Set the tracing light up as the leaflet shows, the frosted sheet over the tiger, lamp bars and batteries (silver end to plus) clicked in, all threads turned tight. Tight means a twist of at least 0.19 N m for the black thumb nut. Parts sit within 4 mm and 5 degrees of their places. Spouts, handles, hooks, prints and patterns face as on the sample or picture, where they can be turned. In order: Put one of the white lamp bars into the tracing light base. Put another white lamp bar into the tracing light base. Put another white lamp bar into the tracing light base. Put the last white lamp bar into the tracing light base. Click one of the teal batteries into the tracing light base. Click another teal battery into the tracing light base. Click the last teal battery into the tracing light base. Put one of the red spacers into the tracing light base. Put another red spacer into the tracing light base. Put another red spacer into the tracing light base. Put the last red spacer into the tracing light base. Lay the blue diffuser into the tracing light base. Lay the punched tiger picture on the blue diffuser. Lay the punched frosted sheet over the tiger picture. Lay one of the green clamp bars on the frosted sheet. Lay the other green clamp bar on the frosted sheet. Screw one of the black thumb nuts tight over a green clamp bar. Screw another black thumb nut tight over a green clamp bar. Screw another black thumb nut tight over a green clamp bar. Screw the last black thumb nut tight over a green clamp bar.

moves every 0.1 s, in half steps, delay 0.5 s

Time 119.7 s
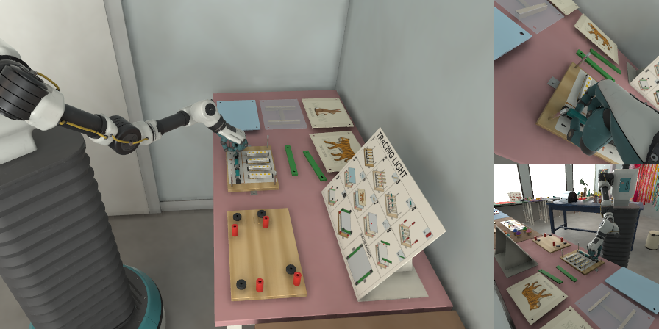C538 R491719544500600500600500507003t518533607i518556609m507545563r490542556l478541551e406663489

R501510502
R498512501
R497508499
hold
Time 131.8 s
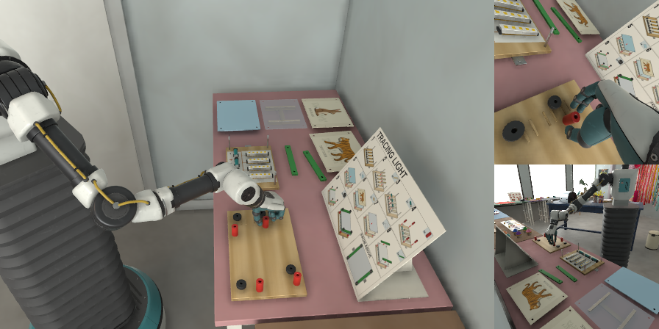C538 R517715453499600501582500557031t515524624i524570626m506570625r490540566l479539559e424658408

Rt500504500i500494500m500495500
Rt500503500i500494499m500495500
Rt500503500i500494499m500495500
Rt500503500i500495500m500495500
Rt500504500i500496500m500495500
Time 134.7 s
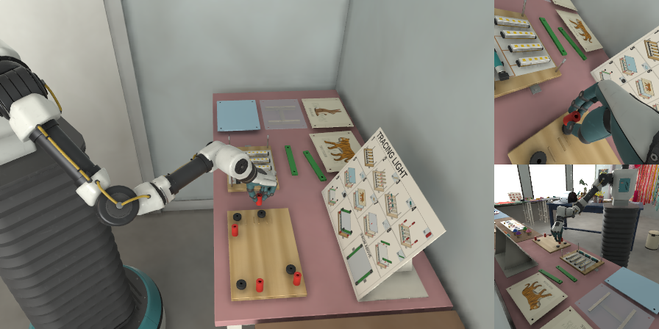C538 R510705474499600500582500557011t515532624i524558626m506557625r490542556l478542551e422665419

R463484608
R464484608
R463484608
R463484608
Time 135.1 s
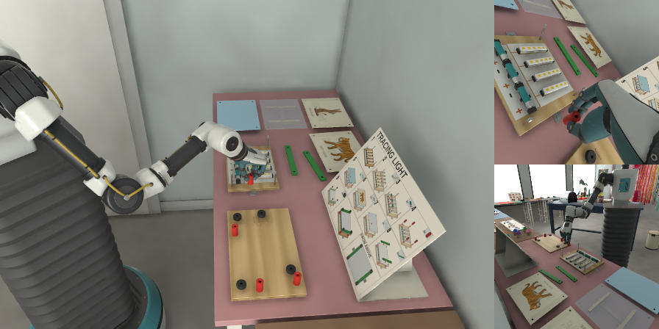C538 R504703495499600500582500557011t515532624i523558626m506557625r490543556l478542551e418672440

R463484608
R464482608
R464484606
R466484596
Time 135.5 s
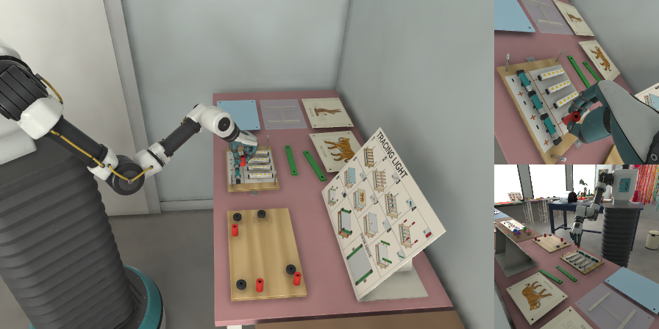C538 R497700517499600500582500557011t515532624i523558626m506557625r490543556l478542551e413673461

R470486584
R475492566
R480502547
R488508529
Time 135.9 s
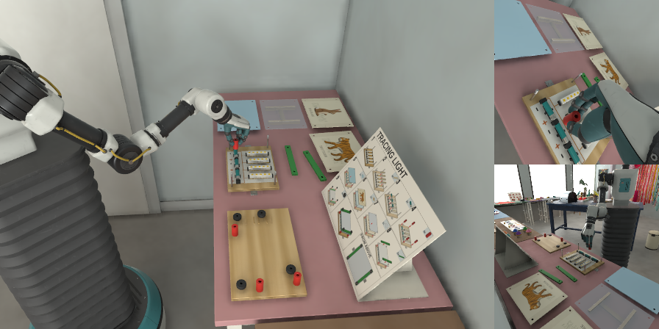C538 R491698535499600500582501557011t515532624i523558626m506557625r490543556l478542551e409670475

R495504513502500499500
hold
hold
hold
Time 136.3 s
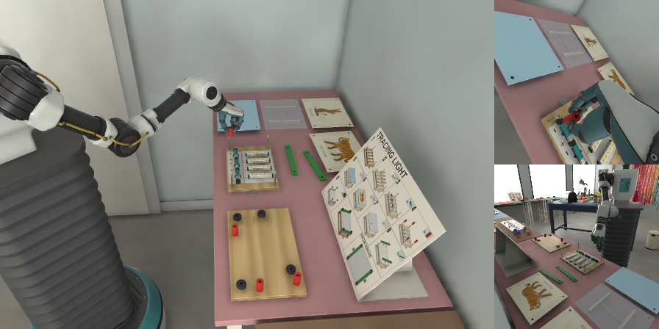C538 R486697552499600500582501557011t515532624i523558626m506557625r490543556l478542551e405663489

hold
R495498498506500500500
R494500496512502502500
R493502494
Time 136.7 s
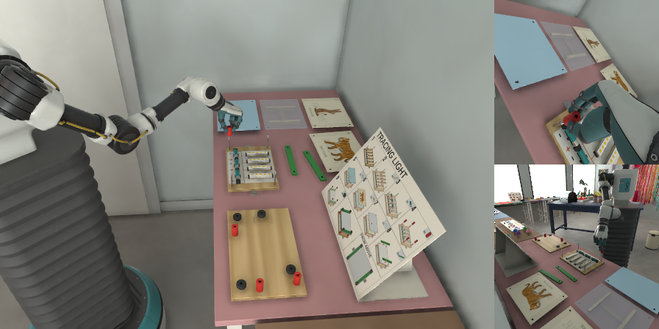C538 R486698553499600501582500557011t515532624i523558626m506557625r490543556l478542551e405663490

R497502497504500500500
R496506500
R498510501
R498510501
R498508501
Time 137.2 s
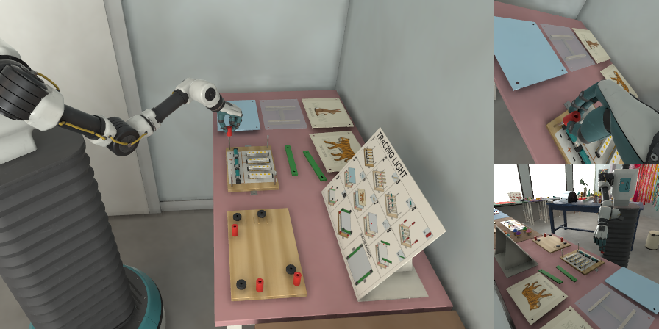C538 R485698553499600504583498556011t515532624i523558626m506557625r490543556l478542551e404664489

hold
R496500500
hold
hold
